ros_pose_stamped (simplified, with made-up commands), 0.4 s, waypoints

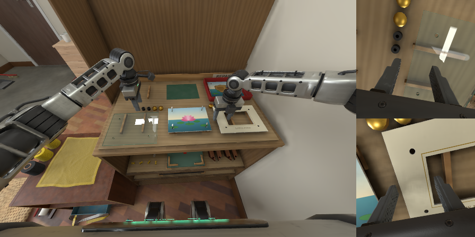R 487 -225 819, 0 0 -100, 4 -100 0, 60. L 529 179 878, 0 0 -100, -100 -4 0, 48. Base. Camera 116 -2 1273, 63 -1 -78, -2 -100 0
right_pose: {position: {x: 0.4871, y: -0.2253, z: 0.8194}, orientation: {x: 1.000, y: 0.020, z: -0.002, w: 0.002}}
right_gripper: {position: 0.0601}
left_pose: {position: {x: 0.5288, y: 0.1785, z: 0.8781}, orientation: {x: 0.720, y: -0.694, z: 0.000, w: 0.001}}
left_gripper: {position: 0.0484}
base: {forward: 0.0000, left: 0.0000, turn_left: 0.000}

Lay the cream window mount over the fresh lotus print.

right_pose: {position: {x: 0.4872, y: -0.2250, z: 0.8185}, orientation: {x: 1.000, y: 0.020, z: -0.001, w: 0.002}}
right_gripper: {position: 0.0441}
